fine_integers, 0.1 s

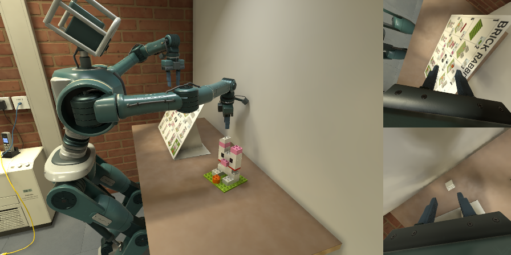R 635 -25 895, 13 16 -98, -35 -92 -20, 49. L 406 162 1076, 0 0 -100, 96 28 0, 40. Base. Camera 163 -903 1287, 28 88 -39, 95 -31 0
63462,-2514,89484,-29057,5379,-1445,4866,40591,16249,107630,-18815,-25112,-15,4034,0,0,0

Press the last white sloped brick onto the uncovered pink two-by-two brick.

63754,-2032,86875,-29163,3264,-1862,4866,40588,16253,107628,-18813,-25113,-13,4035,0,2,0
